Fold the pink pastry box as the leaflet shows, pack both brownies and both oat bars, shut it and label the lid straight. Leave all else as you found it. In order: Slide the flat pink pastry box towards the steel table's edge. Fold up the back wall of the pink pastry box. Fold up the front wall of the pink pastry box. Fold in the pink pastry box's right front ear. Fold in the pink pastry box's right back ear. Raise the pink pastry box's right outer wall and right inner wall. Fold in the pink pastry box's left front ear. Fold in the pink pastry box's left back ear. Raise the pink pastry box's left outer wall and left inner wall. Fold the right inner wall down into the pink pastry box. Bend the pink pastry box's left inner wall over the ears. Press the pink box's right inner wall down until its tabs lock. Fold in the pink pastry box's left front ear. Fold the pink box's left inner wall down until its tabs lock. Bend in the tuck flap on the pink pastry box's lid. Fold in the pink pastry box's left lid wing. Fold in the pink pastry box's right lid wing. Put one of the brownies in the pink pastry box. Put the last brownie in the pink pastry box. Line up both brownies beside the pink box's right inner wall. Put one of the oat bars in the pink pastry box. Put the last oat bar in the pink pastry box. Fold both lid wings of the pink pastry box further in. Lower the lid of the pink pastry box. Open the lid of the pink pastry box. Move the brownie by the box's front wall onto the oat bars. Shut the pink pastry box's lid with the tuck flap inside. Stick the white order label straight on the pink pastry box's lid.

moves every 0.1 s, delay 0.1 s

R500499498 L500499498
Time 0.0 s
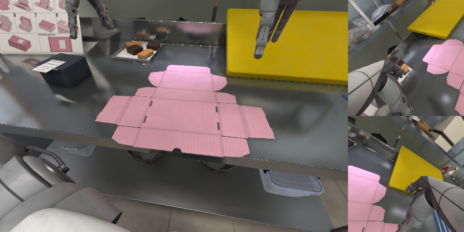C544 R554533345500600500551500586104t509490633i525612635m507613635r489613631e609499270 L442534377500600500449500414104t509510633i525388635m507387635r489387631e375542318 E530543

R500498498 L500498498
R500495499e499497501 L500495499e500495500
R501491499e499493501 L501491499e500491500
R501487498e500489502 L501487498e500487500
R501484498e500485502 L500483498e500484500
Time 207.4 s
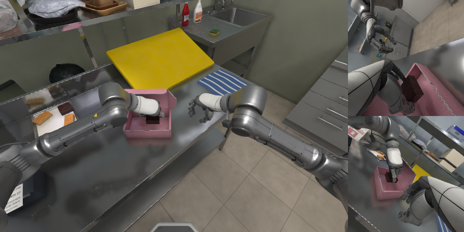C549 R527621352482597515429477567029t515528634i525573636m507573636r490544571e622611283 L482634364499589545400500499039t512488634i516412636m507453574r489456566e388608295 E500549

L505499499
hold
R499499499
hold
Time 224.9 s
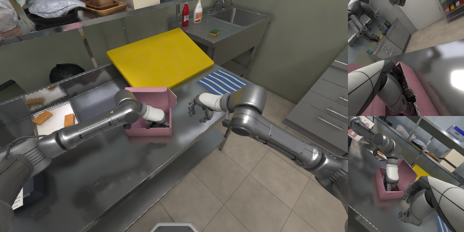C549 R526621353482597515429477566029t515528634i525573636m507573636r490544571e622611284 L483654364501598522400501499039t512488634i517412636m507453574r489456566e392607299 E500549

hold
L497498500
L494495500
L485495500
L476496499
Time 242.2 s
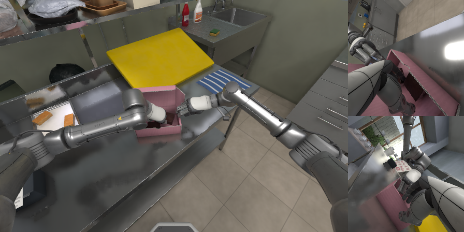C549 R514642374443578524419450469029t515528634i525573636m507573636r490544571e609607300 L477650370473586544404473495043t512490634i516409635m507453580r489457571e394604303 E500549

Li499499501
hold
L500498500
L501494497i499498500
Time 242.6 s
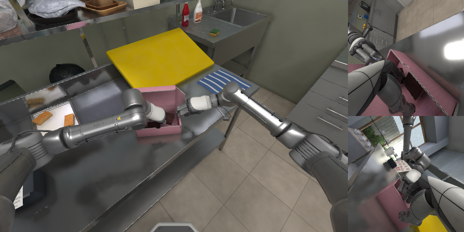C549 R514642374443578524419450469029t515528634i525573636m507573636r490544571e608607300 L477650370473586544404472495043t512490634i516409636m507453580r489457571e394604303 E500549

Ri501498499 L503489495i500498500
L506486497501502498500
L508486500502505496500
Ri500498500 L512492504504510493500i501500500
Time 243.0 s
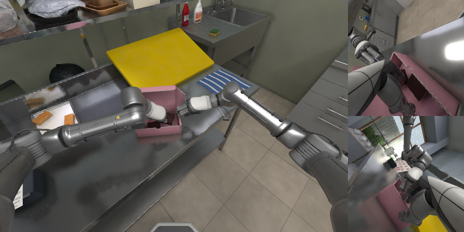C549 R514642374443578524419450469029t515528634i526574635m507573636r490544571e608607300 L480645369477586546403475498044t512490634i515407636m507453580r489457571e393602304 E500549

L515499508506513490500
L517504510506515488500
L517505510507515488500
L517505510507515488500
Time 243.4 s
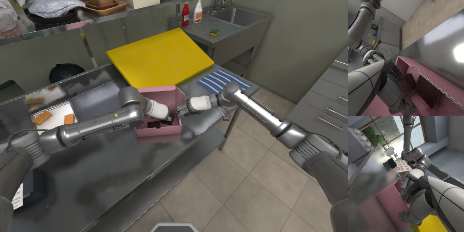C549 R514642374443578524419450469030t515528634i525574635m507573636r490544571e609607300 L487646373499583555402489516044t512490634i516407636m507453580r489457571e392603302 E500549

L516506510506514488500
L512509508505510491500
L507512504503506495500
L503515500
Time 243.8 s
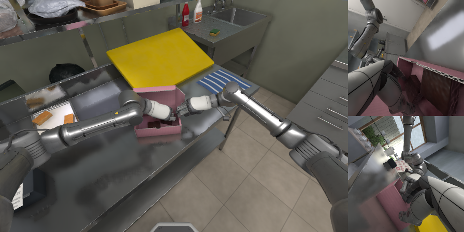C549 R514642374443578524419450469030t515528634i525574635m507573636r490544571e609607300 L493649377518579559405499530044t512490634i516407636m507453580r489457571e393603303 E500549

L500514499
L500510498
Ri501497500
hold
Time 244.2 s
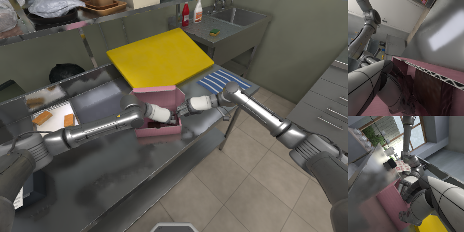C549 R514642374443578524419450469030t515528634i526574636m507573636r490544571e609607300 L493654377519578559405500530043t512490634i516408636m507453580r489457571e393605302 E500549

hold
Ri500497500 Li500501500
Lt500499500i500503500
hold
Lt500499500i500499500
Lt500499500
Lt500499500
Li500498500
Lt500499500
Li500498500
Lt500499500i500498500
hold
Lt500499500i500498500
hold
Li500498500
Lt499503500i500498500
Lt499499500i500503500m500500499r500500499
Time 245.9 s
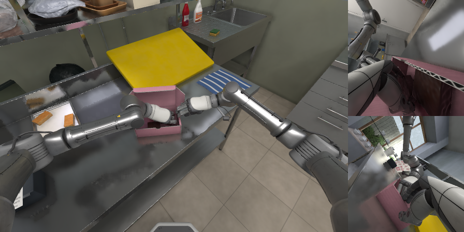C549 R514642374443578524419450469030t515528634i526574636m507573636r490544571e609607300 L493654377519578559405500530044t512489634i516404636m507453580r489457571e393605302 E500549

Lt500502499i500499499m500499500r500500501
Lt500499499i500502499r500500501
Lt500498500i500504500m500500501
Lt501496500i500506500
Li500506500
Lt500497500i500505500
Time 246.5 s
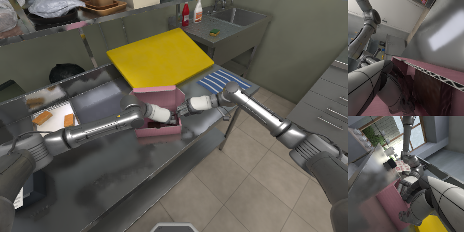C549 R514642374443578524419450469030t515528634i526574636m507573636r490544571e609607300 L493654377519579559405500530039t513486634i516409635m507453581r489457572e393605302 E500549

Lt499500500i500502500m500500499r500500499
Lt500497500i500504500m500500497r500500497
Lt500497500m500500496
Lr500500497
Lt500497500m500500497r500500497
Ri500497499 Lm500500497
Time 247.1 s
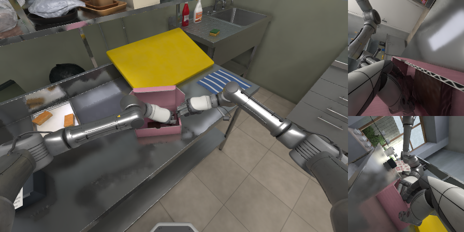C549 R514642374443578524419450469030t515528634i526574636m507573636r490544571e609607300 L493654377519579559405500530039t513486634i516410635m507453577r489456568e393605302 E500549

Lr500499498
Lt500497500
hold
Ri501497500
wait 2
L500498499500499500500
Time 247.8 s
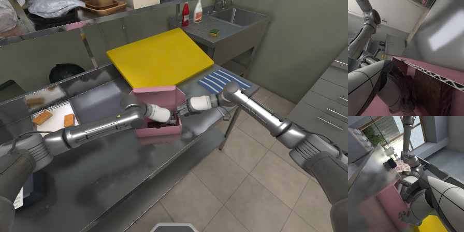C549 R514642374443578524419450469030t515528634i526574635m507573636r490544571e609607300 L493654377519578559405500530038t513486634i516410635m507453574r489455566e393605302 E500549

L500497499500497500500
L500497499500493500500
Ri500497500 L500498500500488500500
L501498501500483500500
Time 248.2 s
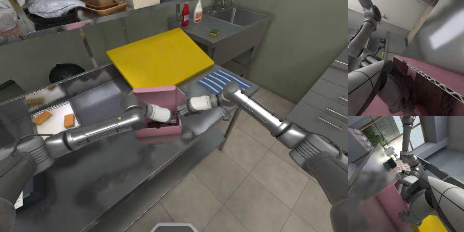C549 R514642374443578524419450469030t515528634i526574635m507573636r490544571e609607300 L493653377514579560403500524038t513486634i516410635m507453574r489455566e394607301 E500549

L501499501501481500500
L501499501501482500500
L501500501501485500500
L500500502501489500500
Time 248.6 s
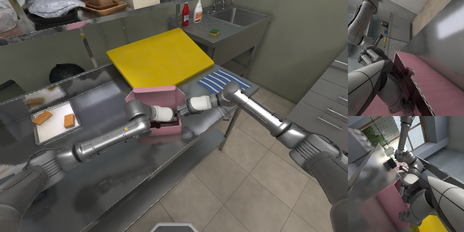C549 R514642374443578524419450469030t515528634i526574636m507573636r490544571e608607300 L493653378499579562400500499038t513486634i516410635m507453574r489455565e400618294 E500549

L500501503
L499502502
hold
hold
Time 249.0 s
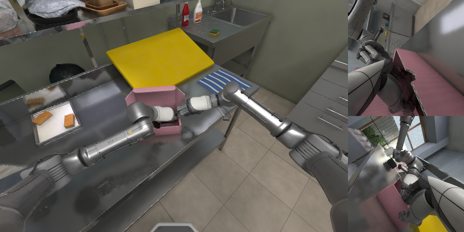C549 R514642374443578524419450469030t515528634i526574636m507573636r490544571e608607300 L492654379495578562400500492038t513486634i516410635m507453574r489455565e404622292 E500549

L500500500t499498500
Ri499496499 Lt500499500i500501500
Lt500501500i500499500
L499499499
Lt500501500i500499500
Lt500501500i500499500
Ri501496500 Li500499500
hold
L500498500
L499491499t500501500i500499500m500500502r500501502
Ri500496499 L498483498499500499500t500502500m500500504r500501504
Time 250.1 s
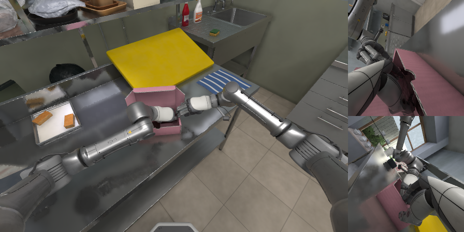C549 R514642374443578523419450468030t515528634i526574636m507573636r490544571e608607300 L492653379495578562400500492041t512488634i516408635m507453574r489456566e404621293 E500549

L493483492494498499500m500500504r500501504
L486488486488497499500t500502500m500500503
L481493481484497498500
L479495479482496497500m500500501r500500501e483488500
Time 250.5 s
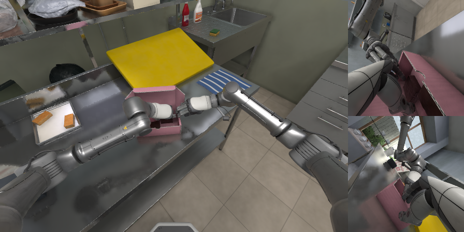C549 R514642374443578523419450468030t515528634i526574635m507573636r490544571e608607300 L489648376494583555400500490043t512490634i516407635m507453578r489457570e400618294 E500549

L479496478481496497500m500500501
L480497479481496498500r500500501
L483501483484497498500m500500501
L488507487488498499500
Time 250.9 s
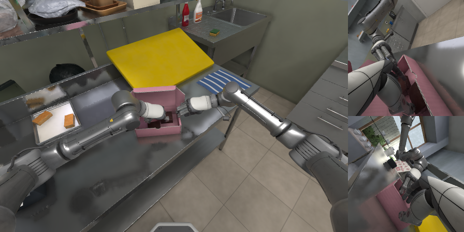C549 R514642374443578523419450468029t515528634i526573635m507573636r490544571e609607300 L481647366495594533401501485044t512490634i516407635m507453580r489457571e393613293 E500549

L493512493493498499500
L498515497496499500500
Ri500497500 L500510499
L500504500
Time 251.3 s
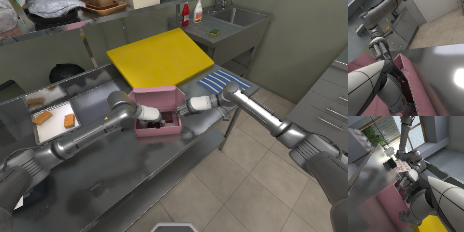C549 R514642374443578523419450469029t515528634i526573635m507573636r490544571e609607300 L478652363496598521402500482044t512490634i516407635m507453580r489457571e391613292 E500549

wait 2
Lt500501500i500502500
Lt500498500i500506500
hold
Li500501500
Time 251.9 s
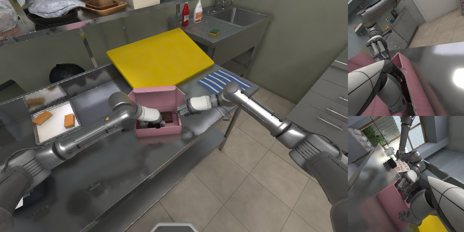C549 R514642374443578523419450468030t515528634i526574636m507573636r490544571e609607300 L478653363496598521402500482043t512490634i516409635m507453580r489457571e391613292 E500549

Lt500498500
hold
Ri500496499
Lt499502500i500502500
Lt500498500i501505500m500500498r500500499
Lt500498500m500500497r500500497
Lt500497500i500504500m500500496
Lt500497500m500500497r500500497
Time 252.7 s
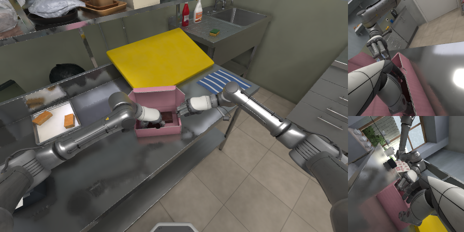C549 R514642374443578523419450468029t515528634i526574635m507573636r490544571e608607300 L478653363496598521402500482040t512489634i517412635m507453578r489457570e391613292 E500549

Lt500497500m500500497r500499498
Lr500499498
Ri500496500 Lt500497500
hold
Li500504500
hold
L500499499
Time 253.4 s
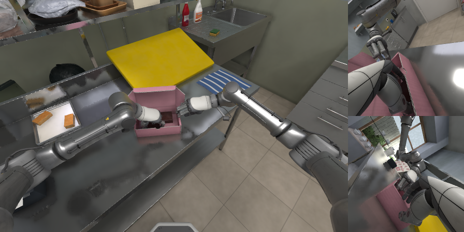C549 R514642374443578523419450468029t515528634i526574636m507573636r490544571e608607300 L478653363496598521402500482040t512489634i516413635m507453574r489456566e391613292 E500549

L501498499500502500500
L501497498500504500500
L503497498500506500500
L505497499500507500500
L508498500500505500500
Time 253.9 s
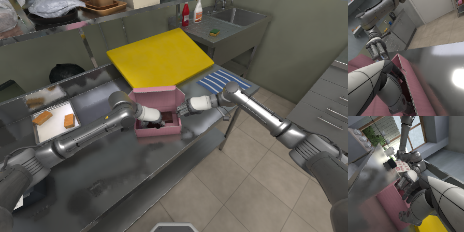C549 R514642374443578523419450468029t515528634i526574636m507573636r490544571e609607300 L478652362497598521401499487039t512489634i516413635m507453574r489456566e391612293 E500549

L509499500
Lt500496500
L502499499
Ri499497499
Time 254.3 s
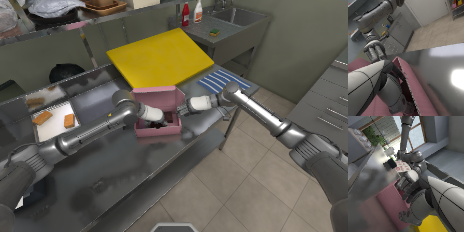C549 R514642374443578523419450468030t515528634i526574636m507573636r490544571e608607300 L481652363498598521400499491039t512489634i516413635m507453574r489456566e392611295 E500549

hold
L502499499
L509499500
Ri501496500 L517499502
L522499502
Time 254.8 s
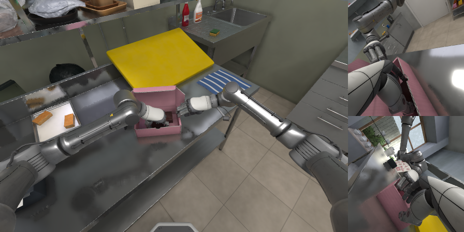C549 R514642374443579523419450468030t515528634i525574635m507573636r490544571e609607300 L485652363498598521400499491039t512489634i516413635m507453574r489456566e395612297 E500549

L523499502
L520500502500499500500
L517500502
L511501502
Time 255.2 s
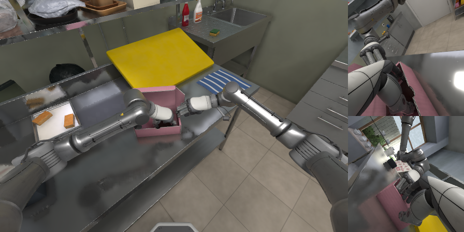C549 R514642374443578523419450468030t515528634i526574636m507573636r490544571e608607300 L492652364497598521400499491039t512489634i516413635m507453574r489456566e400613299 E500549

L504502503501499499500
hold
L500500501
hold
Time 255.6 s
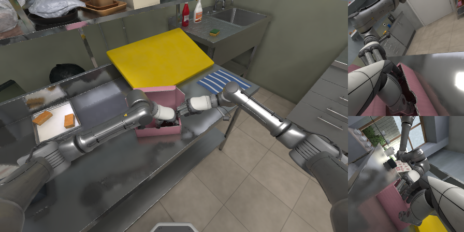C549 R514642374443578524419450469029t515528634i526573636m507573636r490544571e609607300 L495653365498598521401500490039t512489634i516414636m507453574r489456566e403614300 E500549

hold
Lt499497500i500502500
Lt500499500i500501500
Lt500501500i500499500
hold
Lt500501500i500499500
Ri500497499 Li500498500
L500497500
L500486500
L500472500i499499500
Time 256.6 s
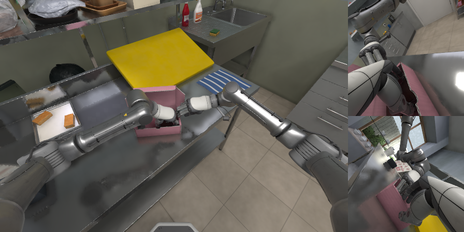C549 R514642374443578523419450469030t515528634i526574635m507573636r490544571e608607300 L495651365498598522401501490042t512491634i517412636m507453574r489456566e403613301 E500549

L499462498
L495460495499500501500t500501500i500498500m500500502r500500502
L479469494i500497500m500500504r500501504
L461480494t500500499m500500504e471489489
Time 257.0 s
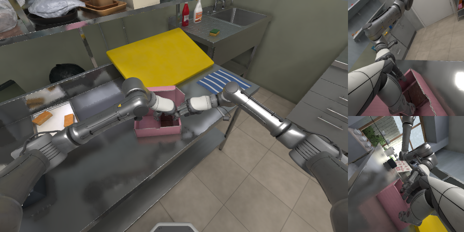C549 R514642374443578523419450468030t515528634i526574635m507573636r490544571e608607300 L493637364498598521401500490043t512491634i516410636m507453575r489456567e401609304 E500549

Ri500496500 L448488493t500499500m500500503r500500503e463490480
L444491493m500500502
L445493494r500500501
L446493495500499500500
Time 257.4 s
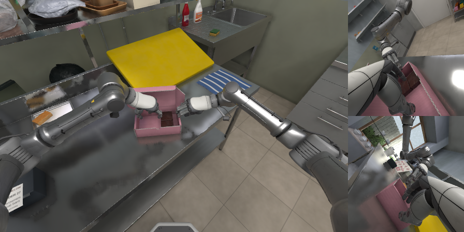C549 R514642374443578524419450468029t515528634i525574635m507573636r490544571e609607300 L473632362498598522401500490043t512490634i516408636m507453579r489456571e387603297 E500549

L449494497499496500500
L452496499499492499500
L453499502499487499500
Ri501496500 L455501505499483499500
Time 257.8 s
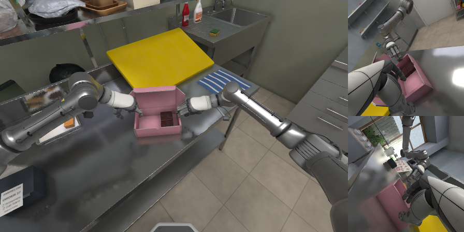C549 R514642374443578523419450468030t515528634i525574635m507573636r490544571e609607300 L449630362497598521402501479043t512490634i516408636m507453580r489457571e370596284 E500549

L460502506498482499500
L465501507499483498500
L468501506499483498500
Ri500497499 L468503505499482499500
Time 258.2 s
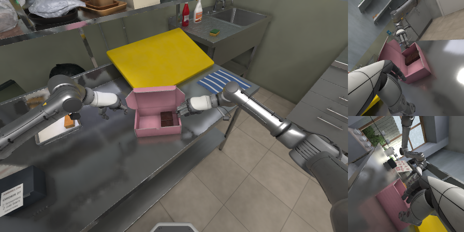C549 R514642374443578523419450469029t515528634i526573636m507573636r490544571e609607300 L434631364495598517410503456043t512490634i516408636m507453580r489457571e365595275 E500549

L467503505499481499500
L466503506499480498500
L466503506499479498500
L466504506499478498500e500510487
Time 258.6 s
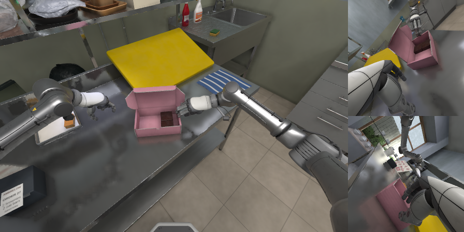C549 R514642374443578523419450469029t515528634i526573635m507573636r490544571e609607300 L421633367494599514424505435043t512490634i516408636m507453580r489457571e363595270 E500549

Ri500497500 L468504505499479498500
L471504504499480498500
L472504505499481499500
L472504505499481499500
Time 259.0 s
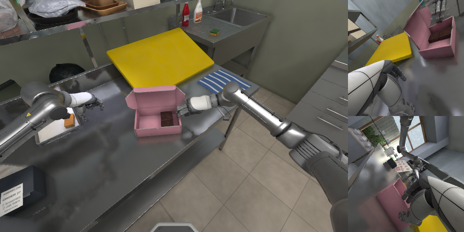C549 R514642374443578523419450469029t515528634i526574636m507573636r490544571e609607300 L408634369494599510447505416043t512490634i516408636m507453580r489457571e362598264 E500549

L472503505499481499500
L472504504499481499500
Ri499497499 L471504504499481499500
L471503504499480498500
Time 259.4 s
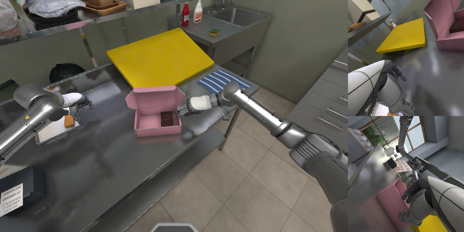C549 R514642374443578523419450469029t515528634i526573635m507573636r490544571e609607300 L395637371494600506475504403043t512490634i516408636m507453580r489457571e363602262 E500549

L471503505499480498500
L472503505499481499500
L472504505499481499500
Ri501497500 L472503505499481499500
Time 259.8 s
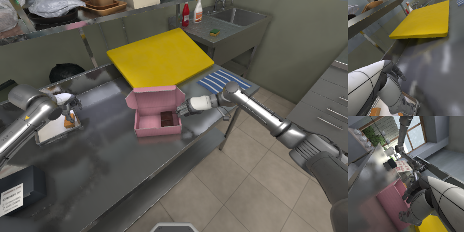C549 R514642374443579523419450468029t515528634i525573635m507573636r490544571e609607300 L382638374496600503503503400043t512490634i516408636m507453580r489457571e365605262 E500549

L471503504499481499500
L472503504499481499500
L471503504499481498500
Ri500497500 L474503504499482498500
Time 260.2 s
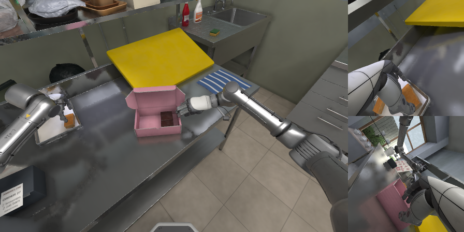C549 R514642374443579524419450469030t515528634i526574635m507573636r490544571e609607300 L370640376499600501530501404043t512490634i516408636m507453580r489457571e367606264 E500549

L484502503499488500500
L495500501
hold
hold
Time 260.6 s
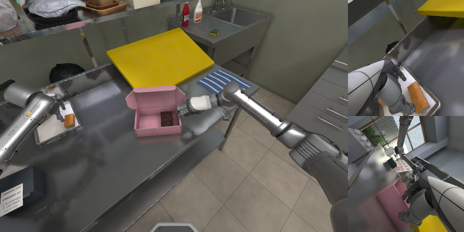C549 R514642374443579523419450468030t515528634i526574636m507573636r490544571e609607300 L366641376500600499540500408043t512490634i516408636m507453580r489457571e368607266 E500549

L501499499500500500500
hold
L501498500e510510505
Le528528510
Le543540516
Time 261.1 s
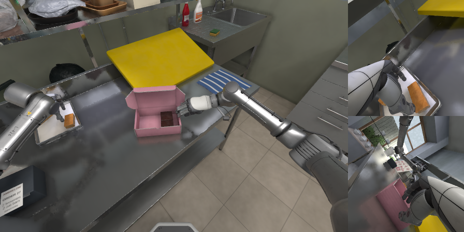C549 R514642374443579523419450468030t515528634i525574636m507573636r490544571e609607300 L366641376500600499540500408043t512490634i516408636m507453580r489457571e370608266 E500549

Le551540521
Le554534525
L501499500e556526528
Ri501497499 Le557520531
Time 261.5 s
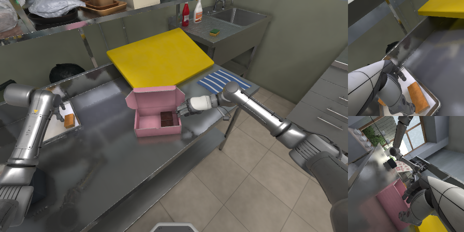C549 R514642374443579523419450469030t515528634i525574636m507573636r490544571e609607300 L366641376500600500539500408043t512490634i516408636m507453580r489457571e394626276 E500549

Le557513534
Le556506535
Le554498536
L501499499e552491537
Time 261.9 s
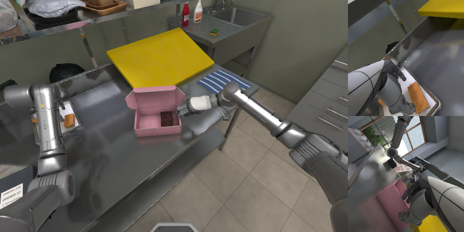C549 R514642374443579524419450469030t515528634i526574635m507573636r490544571e609607300 L366641376501600500540500408043t512490634i516408636m507453580r489457571e416630289 E500549

Le550485538
Ri500496500 Le546480538
Le543475537
Le539470536
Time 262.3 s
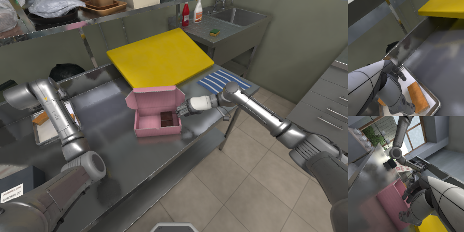C549 R514642374443578524419450469030t515528634i526574635m507573636r490544571e609607300 L366641376501600500539500408043t512490634i516408636m507453580r489457571e431625300 E500549

Le535465535
Le531461534
Ri499496500 Le526457532
Le522454530
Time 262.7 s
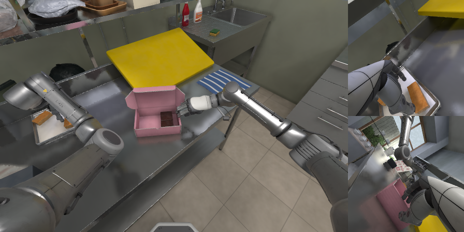C549 R514642374443578524419450469030t515528634i526574635m507573636r490544571e609607300 L366641376500600500539500408043t512490634i516408636m507453580r489457571e448607316 E500549

Le517452528
Le512458523
L500498500
hold
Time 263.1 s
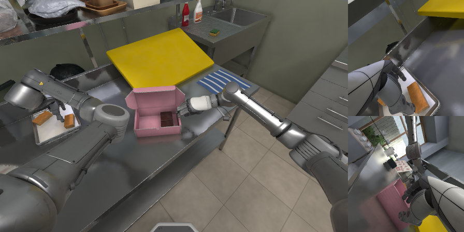C549 R514642374443578523419450468030t515528634i525574636m507573636r490544571e609607300 L366641376500600500539500408043t512490634i516408636m507453580r489457571e453592325 E500549

L500499499
Ri501496499
hold
L499499499e497509495
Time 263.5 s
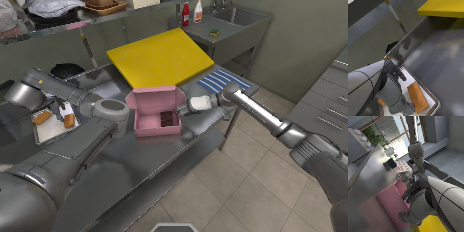C549 R514642374443578523419450469030t515528634i526574636m507573636r490544571e609607300 L366641376500600499540500408043t512490634i516408636m507453580r489457571e453592325 E500549

Ri500496499 Le492526487
Le488538479
Le484541476
Le480539474
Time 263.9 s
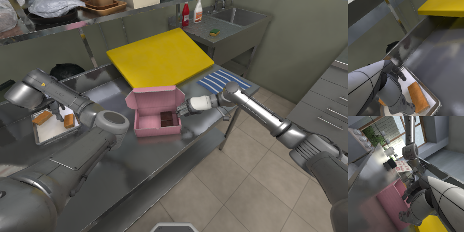C549 R514642374443578523419450469030t515528634i526574635m507573636r490544571e609607300 L366641376499600499540499408043t512490634i516408636m507453580r489457571e449605318 E500549

Ri500496499 Le477537473
Le474534472
Le471530472
Le468527471
